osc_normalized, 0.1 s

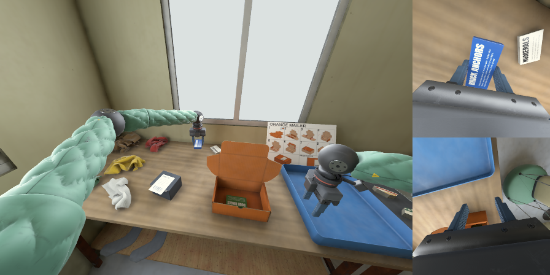R 570 -262 161, 0 0 -100, -100 -10 0, 60. L 977 313 95, 1 0 -100, 24 -97 0, 54. Base. Camera 153 23 621, 85 23 -48, 26 -96 0

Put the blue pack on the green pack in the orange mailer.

[0.000, 0.000, 0.000, 0.000, 0.000, 0.000, -0.09, -0.148, -0.034, 0.053, 0.001, 0.003, 0.112, 0.08, 0.000, 0.000, 0.000]
